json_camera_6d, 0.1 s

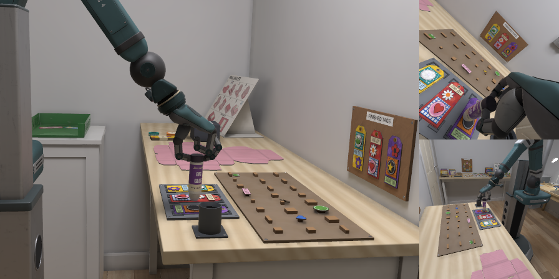R -29 54 1066, -4 98 17, 99 1 13, 14, tips 17 27 107, 17 66 108, 6 45 63. Base. Camera 343, 4 -98 -17
{"arm": {"position": [-0.029, 0.054, 1.066], "rotation": [-0.127, -0.178, 0.976, 0.991, 0.015, 0.132], "gripper": 0.014, "thumb": [0.017, 0.027, 0.107], "index": [0.017, 0.066, 0.108], "middle": [0.006, 0.045, 0.063]}, "base": [0.000, 0.000, 0.000]}

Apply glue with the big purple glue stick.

{"arm": {"position": [-0.029, 0.065, 1.053], "rotation": [-0.103, -0.170, 0.980, 0.994, 0.022, 0.109], "gripper": 0.000, "thumb": [0.017, 0.034, 0.104], "index": [0.019, 0.058, 0.104], "middle": [0.006, 0.045, 0.063]}, "base": [0.000, 0.000, 0.000]}
